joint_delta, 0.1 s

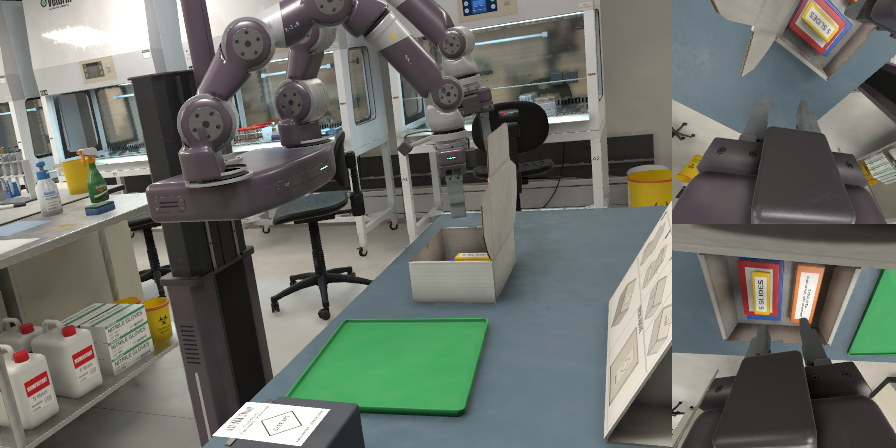R joints -29 37 21 84 -1 37 14, 452 26 153, 2 -1 -100, 27 -96 1, 43. L joints -1 18 19 101 -3 36 -63, 459 193 243, 9 3 -100, -91 -41 -9, 40. Torso joints 817. Base. Camera 802 -1218 461, -43 87 -23, 90 41 -14

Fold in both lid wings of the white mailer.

R559413507573486502273500 L505577469400519540317500 B500500500
